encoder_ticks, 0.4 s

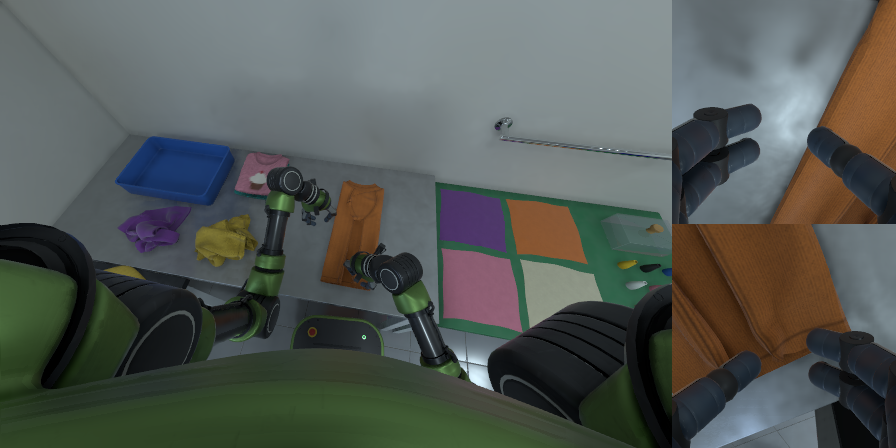R joints -30 -27 138 21 -73 150, 297 -50 60, 4 5 -100, -50 -86 -6, 27, tips 0 -23 145, 12 22 147, -12 22 147. L joints -7 5 114 41 -101 121, 481 96 78, 1 -3 -100, 16 -99 4, 28, tips 0 23 146, 12 -22 146, -12 -22 146. Torso joints 598. Base. Head 5 62. Camera 96 6 784, 47 4 -88, 9 -100 0
1712,1746,3621,2290,1216,3757,27,0,-23,145,12,22,147,-12,22,147,1969,2104,3340,2512,902,3421,28,0,23,146,12,-22,146,-12,-22,146,598,0,0,2048,2106,2754

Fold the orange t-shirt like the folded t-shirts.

1700,1690,3641,2205,1306,3877,28,0,-23,145,12,22,147,-12,22,147,1943,1955,3487,2466,994,3526,28,0,23,145,12,-22,147,-12,-22,147,598,0,0,2048,2106,2754
